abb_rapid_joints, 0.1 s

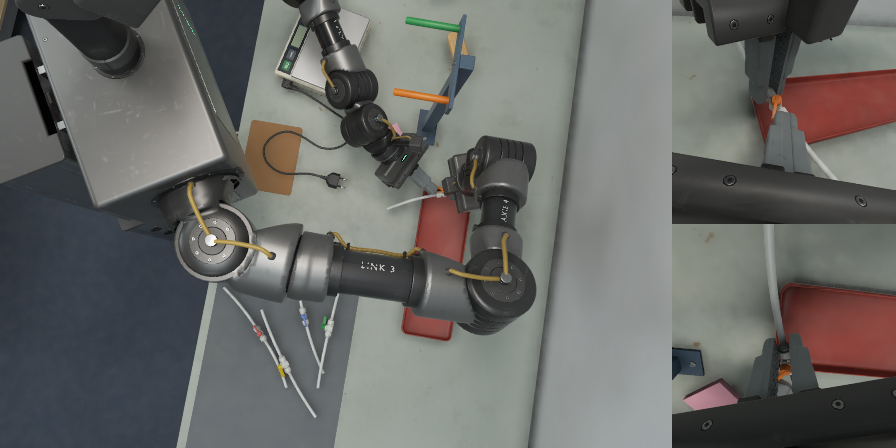R joints 88 36 -112 96 -68 -2 -18, 508 -282 57, -3 1 -100, -21 -98 0, 13. L joints 52 -4 -99 84 2 -40 -115, 464 -257 59, 47 -74 -48, -84 -54 2, 0. Torso joints 796. Base. Camera 196 -361 1175, 4 9 -99, 93 -37 1
T_ROB_R: MoveAbsJ [87.6,36.1,-111.8,96.3,-67.5,-2.3,-18.3], vmax, fine, tool0;
T_ROB_R: g_MoveTo 12.6;
T_ROB_L: MoveAbsJ [51.5,-4.2,-99.2,83.6,1.8,-39.8,-115.3], vmax, fine, tool0;
T_ROB_L: g_MoveTo 0.0;
Set_torso [796.4];
Set_base [0.0,0.0,0.0];

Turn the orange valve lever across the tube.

T_ROB_R: MoveAbsJ [87.6,36.1,-111.8,96.3,-67.6,-2.3,-18.5], vmax, fine, tool0;
T_ROB_R: g_MoveTo 0.0;
T_ROB_L: MoveAbsJ [52.2,-3.9,-98.5,82.9,0.9,-38.9,-114.8], vmax, fine, tool0;
T_ROB_L: g_MoveTo 0.2;
Set_base [0.1,0.0,0.0];
